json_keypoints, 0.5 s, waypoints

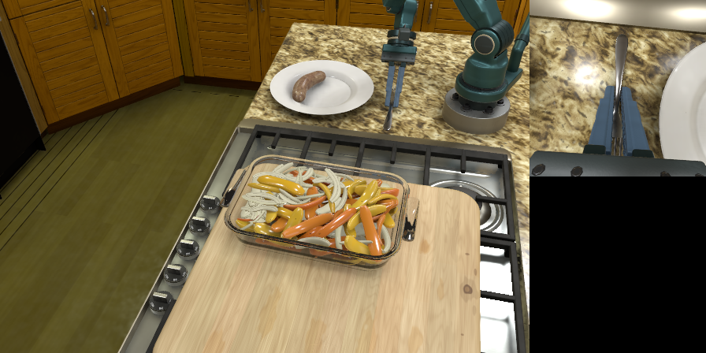R 177 82 12, -26 56 -79, 91 42 0, 9. Camera -355 1139 770, 52 -56 -65, -76 -65 -5
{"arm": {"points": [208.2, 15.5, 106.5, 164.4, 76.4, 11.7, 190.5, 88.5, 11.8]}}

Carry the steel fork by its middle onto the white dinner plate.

{"arm": {"points": [246.2, 18.5, 166.5, 204.0, 83.8, 74.6, 222.1, 92.3, 74.5]}}
